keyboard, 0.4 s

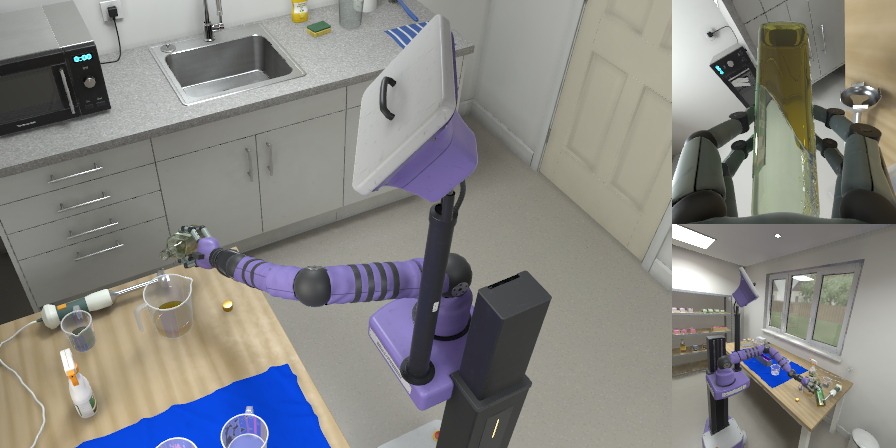R -421 1475 1466, -72 27 64, -13 85 -51, 54, tips 19 -35 146, 18 36 146, -18 35 146, -18 -36 146. Camera 2458, 1 69 73, 100 -2 0

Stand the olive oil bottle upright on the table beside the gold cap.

> d18 f4 s9 k14 e5 j5 x15
